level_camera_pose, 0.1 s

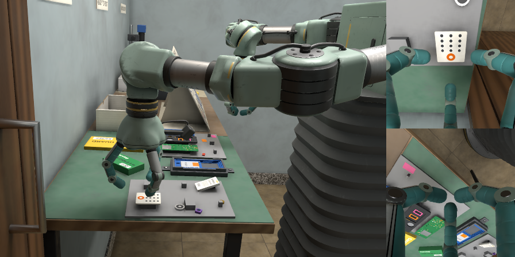R 159 268 1048, 0 100 0, 30 0 -95, 12, tips 0 -14 133, 12 7 133, -12 7 133. L -84 322 632, 1 100 0, 59 0 -81, 59, tips 0 37 139, 33 -19 139, -32 -19 139. Base. Camera 1235, 2 29 96, 100 -7 0
R540567512500600500530500405012t500500500i500500500m500500500 L479581408501600500559500419059t500500500i500500500m500500500 B500500500

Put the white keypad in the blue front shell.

R540567512500600500530500405013 L479583408501600500559500419059m500501500
